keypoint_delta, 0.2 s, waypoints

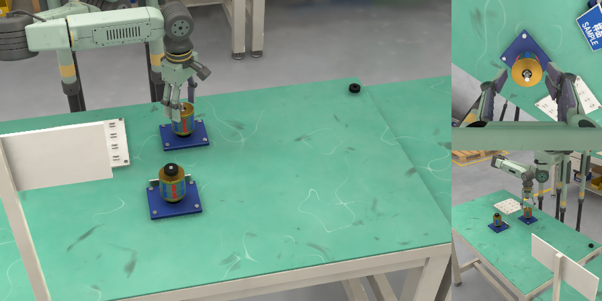R -115 984 1276, 0 100 0, -54 0 -84, 73. Base. Camera 1088, 0 67 75, 100 0 0

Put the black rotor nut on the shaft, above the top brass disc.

R504476502495500503506500497 B500500500
